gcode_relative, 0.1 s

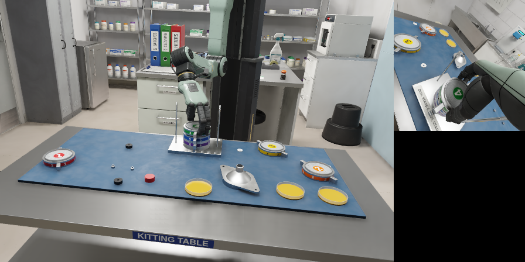R 466 176 104, 0 0 -100, 51 86 0, 92, tips 19 0 149, 31 111 150, 8 112 150, -14 52 67. Base. Camera 1317 778 510, -75 -53 -38, -59 81 4

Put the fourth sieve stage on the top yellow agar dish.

G91 G1 X0.2 Y0.0 Z-0.3 A0.0 B0.0 C0.0 S77.8
